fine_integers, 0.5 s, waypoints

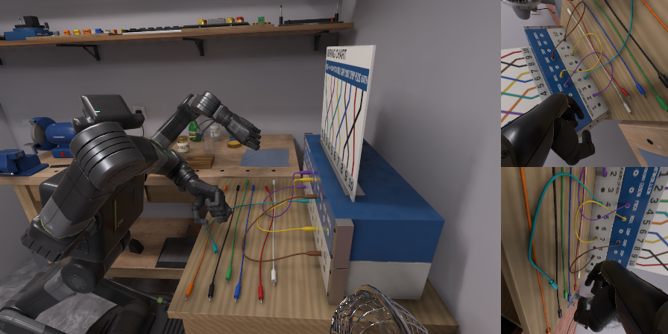R 443 -118 80, 19 -79 -59, 96 27 -5, 12, tips 17 28 106, 17 66 107, 6 43 74, -10 40 66, -21 39 59. L 542 229 195, 56 61 -56, -55 78 30, 12, tips 17 -28 106, 17 -66 108, 7 -44 74, -10 -40 66, -21 -39 60. Base. Camera 612 -694 513, -9 91 -41, 100 8 -4
44330,-11780,7977,13697,18580,-7570,1214,1746,2777,10641,1737,6642,10749,639,4341,7402,-968,3998,6567,-2103,3902,5927,54186,22896,19476,-5091,21917,6720,1170,1715,-2807,10630,1739,-6598,10751,667,-4356,7430,-968,-3991,6586,-2144,-3913,5988,0,0,0

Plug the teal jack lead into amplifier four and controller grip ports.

44294,-12101,5118,13064,18776,-6969,1206,1743,2769,10641,1768,6615,10722,638,4348,7420,-971,3989,6564,-2079,3899,5926,54163,22895,19501,-5091,21913,6719,1203,1730,-2725,10596,1758,-6579,10730,666,-4361,7446,-973,-3996,6581,-2105,-3907,6017,-2,2,1
